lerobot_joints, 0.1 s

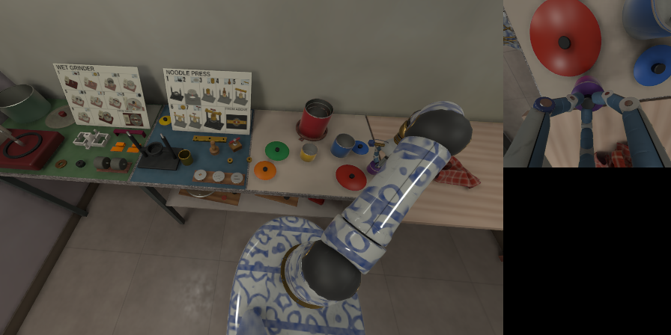R joints 37 56 -1 71 1 53 0, 517 -353 88, -1 0 -100, 79 -62 -1, 15, tips 0 -14 145, 14 9 145, -14 8 145. Torso joints 587. Base. Head 5 58. Camera 9 157 795, 53 5 -85, 9 -100 0
{"j1.pos": 37.1, "j2.pos": 55.7, "j3.pos": -0.9, "j4.pos": 71.2, "j5.pos": 0.7, "j6.pos": 53.4, "j7.pos": 0.1, "grip.pos": 10, "thumb_x.pos": 0.0, "thumb_y.pos": -13.8, "thumb_z.pos": 145.1, "index_x.pos": 13.8, "index_y.pos": 8.7, "index_z.pos": 144.9, "middle_x.pos": -14.3, "middle_y.pos": 7.6, "middle_z.pos": 144.9, "t1.pos": 586.9, "forward.pos": 0.0, "left.pos": 0.0, "turn_left.pos": 0.0, "pan.pos": 5.1, "tilt.pos": 57.9}

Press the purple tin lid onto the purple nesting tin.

{"j1.pos": 33.8, "j2.pos": 48.8, "j3.pos": -1.1, "j4.pos": 79.9, "j5.pos": 0.9, "j6.pos": 51.8, "j7.pos": 3.0, "grip.pos": 9, "thumb_x.pos": 0.0, "thumb_y.pos": 10.1, "thumb_z.pos": 131.1, "index_x.pos": -15.1, "index_y.pos": -8.3, "index_z.pos": 123.1, "middle_x.pos": 15.1, "middle_y.pos": -8.7, "middle_z.pos": 123.1, "t1.pos": 587.3, "forward.pos": -0.1, "left.pos": 0.1, "turn_left.pos": 0.0, "pan.pos": 5.0, "tilt.pos": 57.9}
